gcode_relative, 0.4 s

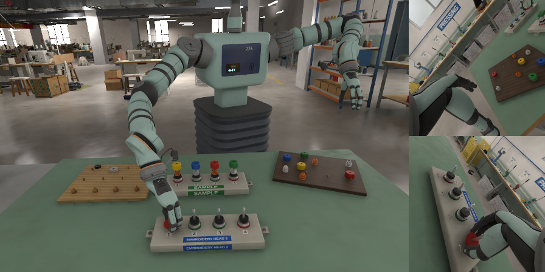R 599 -463 38, 0 -1 -100, 98 18 0, 25, tips 13 18 104, 20 55 105, 5 56 106. L 427 260 206, 0 0 -100, -94 34 0, 81, tips 13 10 103, 18 -89 104, 3 -90 105. Base. Camera 1086 -541 457, -87 31 -37, 35 94 -3

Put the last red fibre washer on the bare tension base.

T1 G91 G1 X0.4 Y0.0 Z2.1
T1 M100 (thumb) -0.1 -10.4 1.9
T1 M100 (index) 0.4 3.3 0.9
T1 M100 (middle) 0.2 6.0 2.0
